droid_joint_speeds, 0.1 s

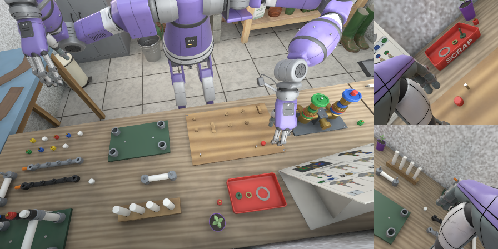R joints 3 70 78 124 91 -110 15, 295 -437 317, 0 0 -100, 100 0 0, 96, tips 15 -12 123, 21 106 124, 4 106 125, -13 107 122. L joints 123 64 -117 118 46 -46 64, 513 226 65, 4 0 -100, -98 18 -4, 58, tips 15 -10 124, 24 -83 125, 6 -83 125, -10 -40 66. Torso joints 440. Base. Camera 791 -78 663, -53 -1 -85, 14 99 -9

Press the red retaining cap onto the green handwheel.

[0.01, 0.02, 0.02, -0.01, 0.02, -0.01, 0.01, 0.00, 0.000, 0.000, 0.000, 0.000, 0.000, 0.000, 0.000, 0.000, 0.000, 0.000, 0.000, 0.000, -0.21, -0.27, -0.02, -0.15, -0.31, 0.03, 0.34, 0.39, 0.000, 0.000, 0.000, 0.000, 0.000, 0.000, 0.000, 0.000, 0.000, 0.000, 0.000, 0.000, -0.008, 0.000, 0.000, 0.00]
